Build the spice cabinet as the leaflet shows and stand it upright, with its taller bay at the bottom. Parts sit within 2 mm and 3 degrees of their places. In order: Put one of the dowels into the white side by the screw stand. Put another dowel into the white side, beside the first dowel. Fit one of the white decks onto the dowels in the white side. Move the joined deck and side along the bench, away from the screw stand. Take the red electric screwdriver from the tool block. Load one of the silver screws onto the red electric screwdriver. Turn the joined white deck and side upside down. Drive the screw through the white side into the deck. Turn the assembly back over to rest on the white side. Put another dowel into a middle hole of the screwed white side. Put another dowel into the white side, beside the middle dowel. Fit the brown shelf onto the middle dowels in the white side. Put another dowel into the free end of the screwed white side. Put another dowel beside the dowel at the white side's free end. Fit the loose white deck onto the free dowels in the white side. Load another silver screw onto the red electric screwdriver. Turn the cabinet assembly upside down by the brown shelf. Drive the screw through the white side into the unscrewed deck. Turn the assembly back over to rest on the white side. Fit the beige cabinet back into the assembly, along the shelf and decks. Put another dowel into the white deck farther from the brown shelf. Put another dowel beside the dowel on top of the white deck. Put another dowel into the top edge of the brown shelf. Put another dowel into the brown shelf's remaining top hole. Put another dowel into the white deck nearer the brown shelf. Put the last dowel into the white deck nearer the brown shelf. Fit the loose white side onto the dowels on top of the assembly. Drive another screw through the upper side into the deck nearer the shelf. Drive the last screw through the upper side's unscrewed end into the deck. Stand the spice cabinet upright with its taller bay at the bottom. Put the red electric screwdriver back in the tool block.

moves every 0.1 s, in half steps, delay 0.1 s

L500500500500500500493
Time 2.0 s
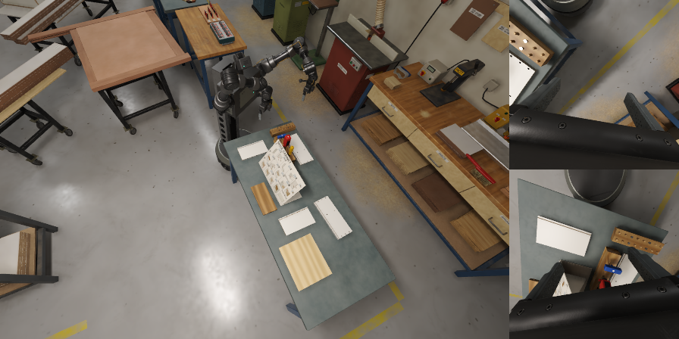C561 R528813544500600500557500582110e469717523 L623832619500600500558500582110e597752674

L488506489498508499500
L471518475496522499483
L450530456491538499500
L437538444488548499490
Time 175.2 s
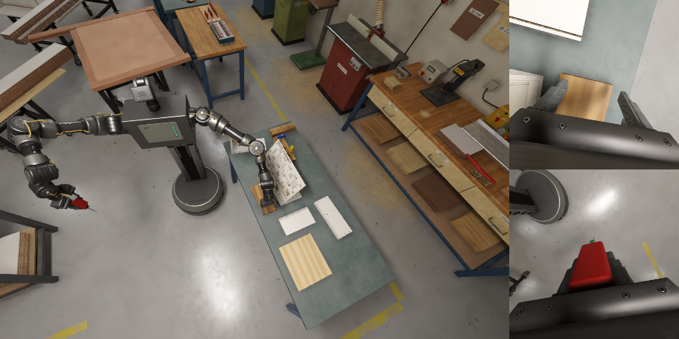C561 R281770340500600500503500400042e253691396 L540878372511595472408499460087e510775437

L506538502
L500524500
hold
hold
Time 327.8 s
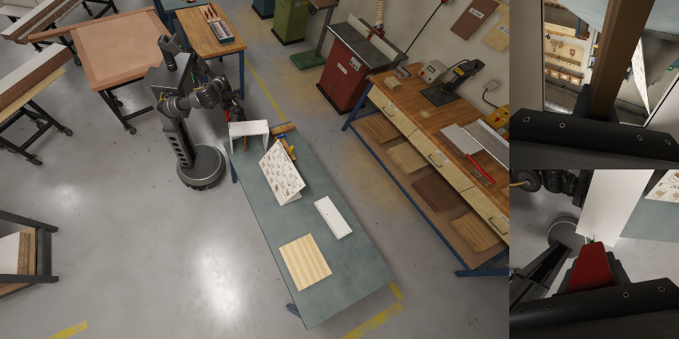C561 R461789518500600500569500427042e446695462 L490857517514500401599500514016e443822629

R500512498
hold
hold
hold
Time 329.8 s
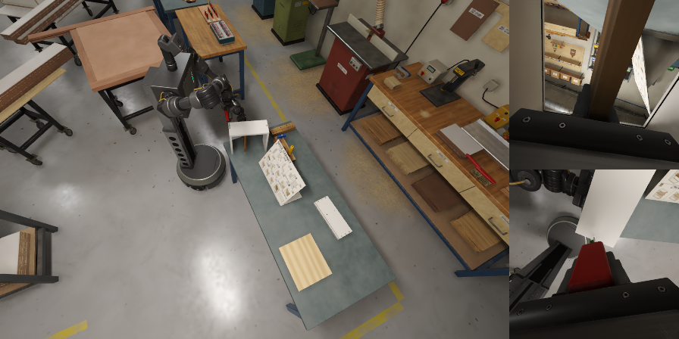C561 R461790518500600500569500428042e446695462 L490857517513500401599500513016e443821628

hold
R500512498
hold
hold
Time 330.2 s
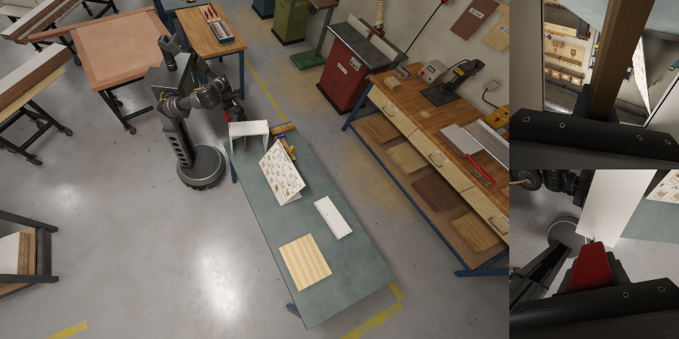C561 R461790518500600500569501428042e446696462 L490857517513500401599500513016e443821628

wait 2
R500490498
R500468498
R500444496
R497432488
R495436456494508503500
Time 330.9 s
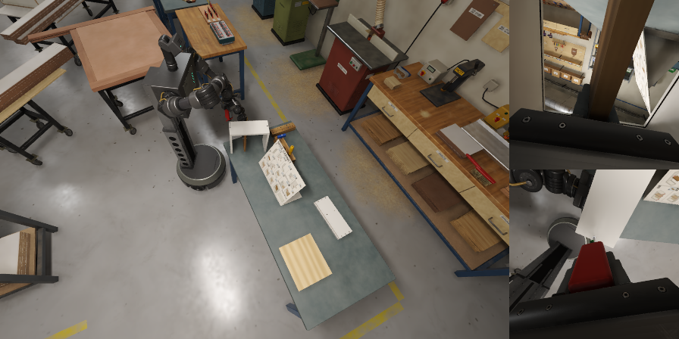C561 R462785517501600500567500426042e442691461 L490856517513500401599502513016e442822629

R499458420490502503500
R504476385488502503500e457488440
R508482366488502503500e453490437
R511482362488502503500e449492435
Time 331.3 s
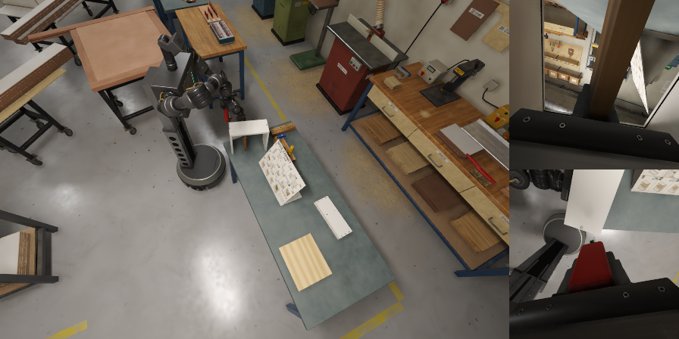C561 R463777497498600494565496424042e434688450 L490857518515500401599500515016e442822629

R512480366490502503500e444484448
R516478370e442486450
R523476373500500498500e446496447
R529476374504498498500e452510443
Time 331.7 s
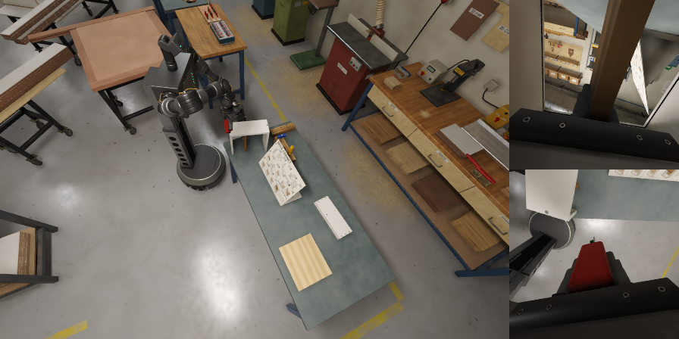C561 R466774474496599490564495424042e423687439 L490857518515500401599500515016e442822629

R533476374508498495500e458516446
R536476382510496495500e467516455
R535478394510496495500e476514468
R527480417508498495500e486510481
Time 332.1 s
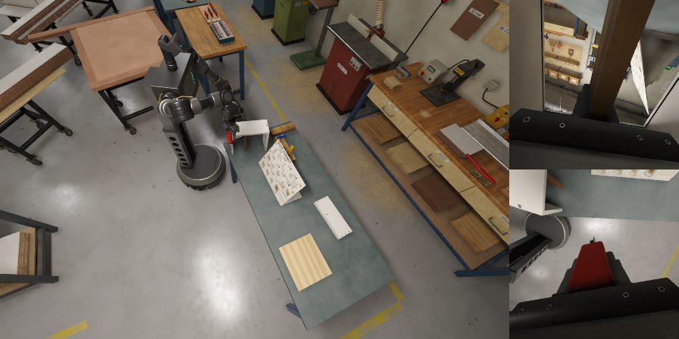C561 R473769450498600496566498425042e416690429 L490857517515500401599500515016e442822629

R520484442506500495500e493506491
R511488471
hold
R498496500
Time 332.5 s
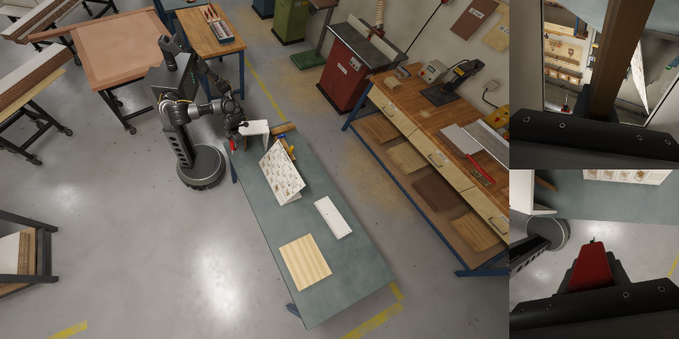C561 R477767439500600500566500425042e415691428 L490857517515500401599500515016e442822629

hold
hold
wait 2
R496496502
hold
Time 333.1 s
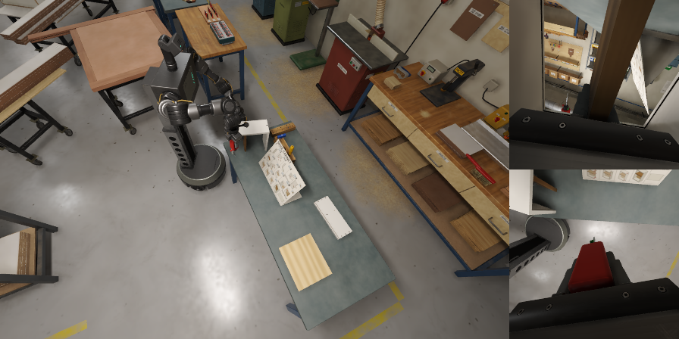C561 R477767439501600500566499425042e415691428 L490857518515500401599500515016e442822629

hold
R496496502
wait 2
L496476500500502496500
L496454498501504492500
L500430500501504476500
L504426502503504457500
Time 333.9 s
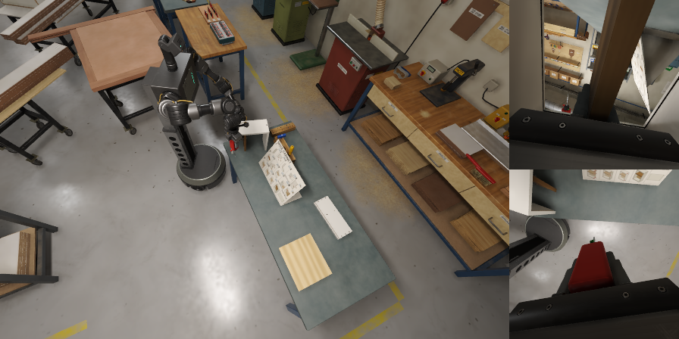C561 R477767439501600500566499425042e415691428 L490853517514501401599497514016e444820633

L506432503504502447500
L508446503506500445500
L508462503506500447500
L508474503506500447500
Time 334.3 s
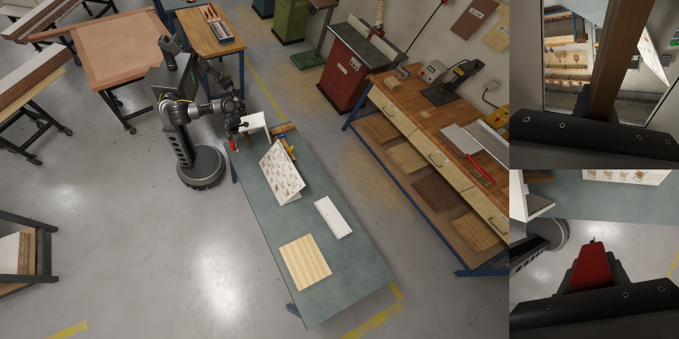C561 R477767439501600500566499425042e415691428 L492841518514502401590458512016e449814637

L506482501504502447500
L506488503506500445500
L508494503506500447500
L508496503507498449500
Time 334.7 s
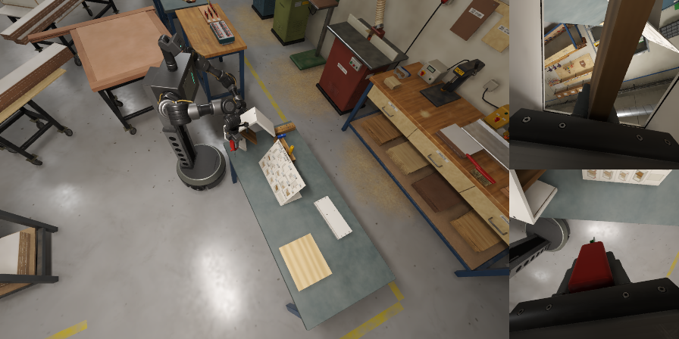C561 R477767439501600500566499425042e415691428 L494840518514502401571430508016e452811637

L508500503505500453500e515484492
L508498501505500451500e515484492
L508500503507500451500
L506498501509500451500
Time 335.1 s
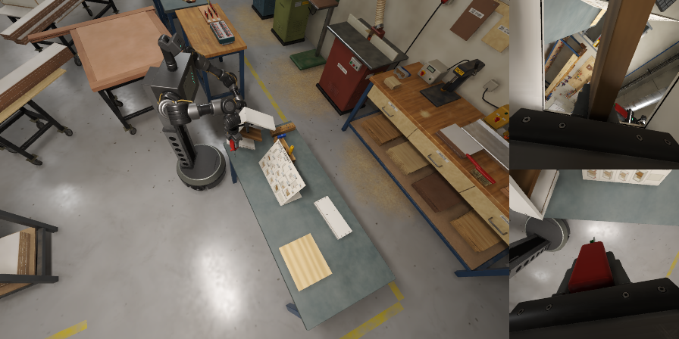C561 R477767439501600500566499425042e415691428 L496842518514502401538407503016e455808636

L508494503507500451500
L508494503505500451500
L508494503505500451500
L508492503507500451500
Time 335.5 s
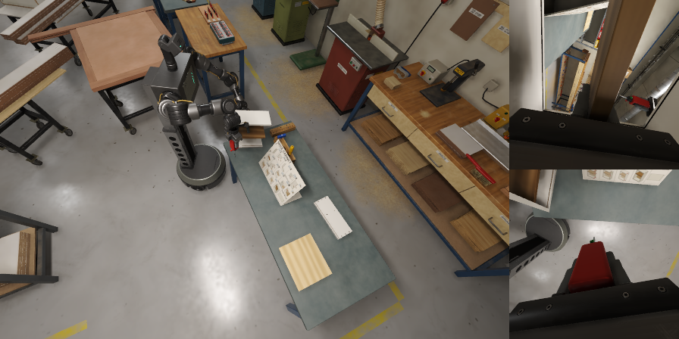C561 R477767439501600500566499425042e415691428 L498842518515503401506400498016e457806634

L506492503507500451500
L508492503505500451500
L506492503505500451500
L508492503505500451500
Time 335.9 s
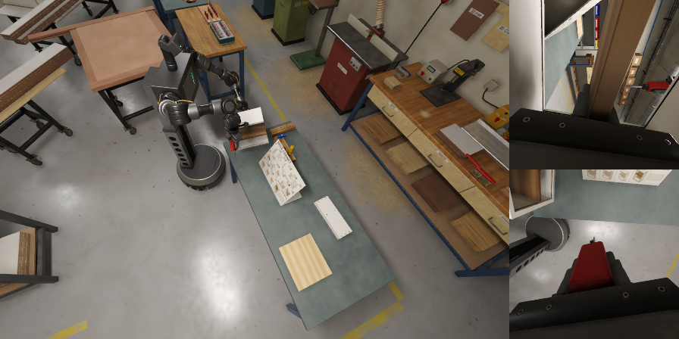C561 R477767439501600500566499425042e415691428 L500842519516503401469405493016e459804633

L506492503505498453500
L508492503505500453500
L506494503507500453500
L508494503507500453500
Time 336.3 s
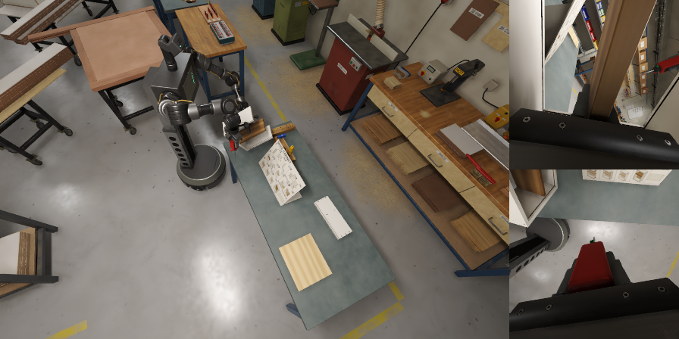C561 R477767439501600500566499425042e415691428 L502842519517502401437423488016e461802631

L508498503507498451500
L508498503505500451500e508494481
L506504503505500451500
L506510501505500451500
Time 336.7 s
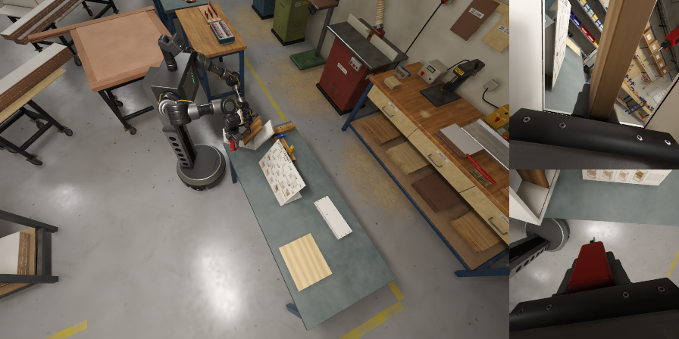C561 R477767439501600500566499425042e415691428 L504843519517502402413453484016e462801628

L506524501505500453500
L506534501505500453500
L504540504506498461500
L504530504505498469500
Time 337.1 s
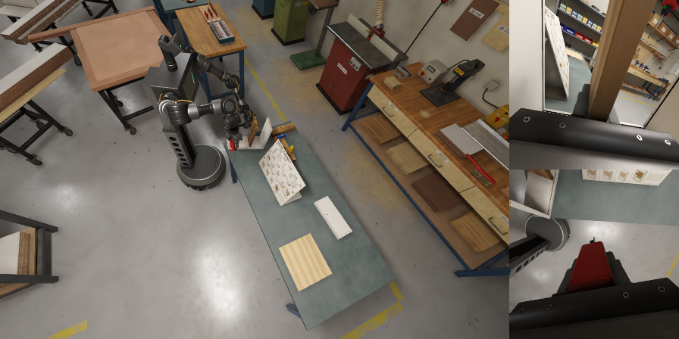C561 R477767439501600500566499425042e415691428 L506851520517500402402491483016e459806621

L500516502500498486500
hold
hold
L498490500498500502500
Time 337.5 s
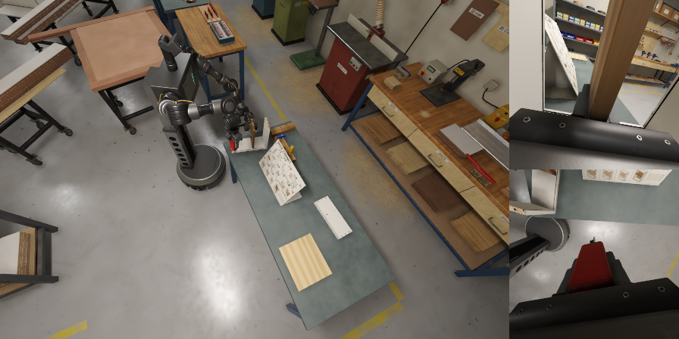C561 R477767439501600500566499425042e415691428 L506854520518500402402498482016e456809618

L498492502500500500500
L498492502498500498500
hold
hold
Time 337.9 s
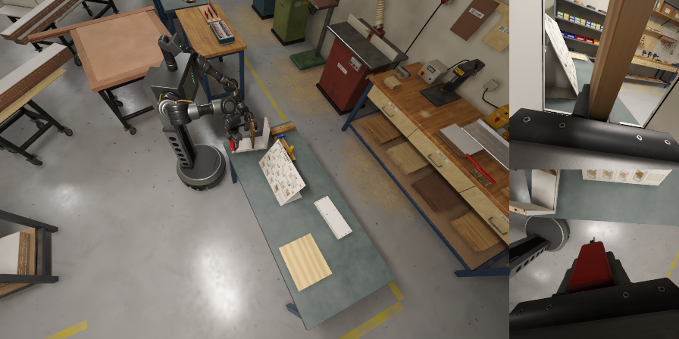C561 R477767439501600500566499425042e415691428 L507854520518500402402500482016e456809618

hold
L496492500
hold
L496490500
L496490502
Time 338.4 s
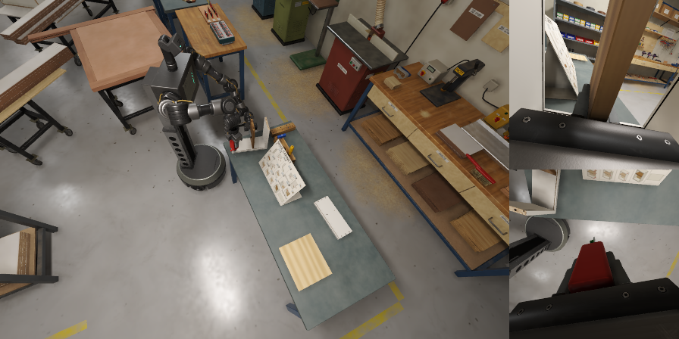C561 R477767439501600500566499425042e415691428 L506854520518500402402500482016e457809618

hold
hold
L496492500498500500500
hold
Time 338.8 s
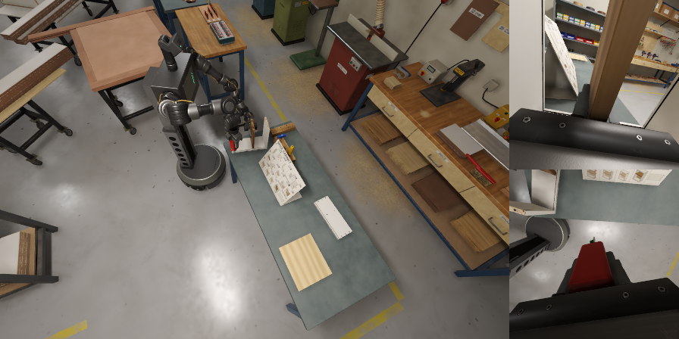C561 R477767439501600500566499425042e415691428 L506853520518500402402500482016e457808619

L496496500
L498500500
L498504500
L498504500
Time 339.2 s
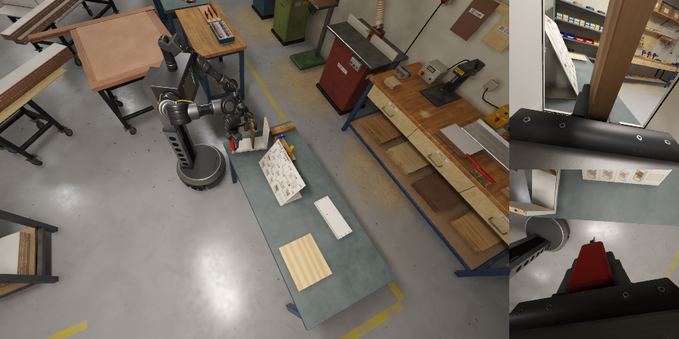C561 R477767439501600500566499425042e415691428 L506854520518500402402500482016e456809617

L498506500
L498504500
L498504500498500500500
L498504500
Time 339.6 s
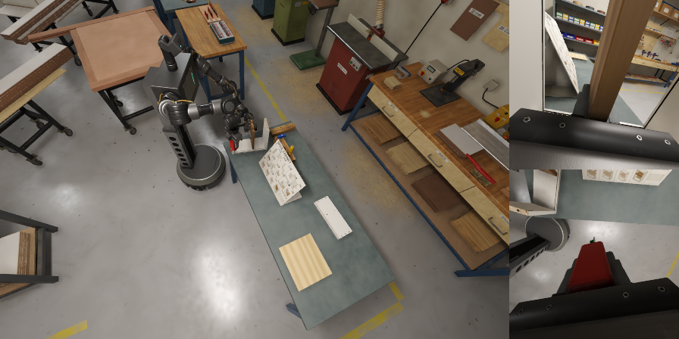C561 R477767439501600500566499425042e415691428 L506857520518500402402501482016e454812615

L496506500
L498506500
L498504500
L498504500
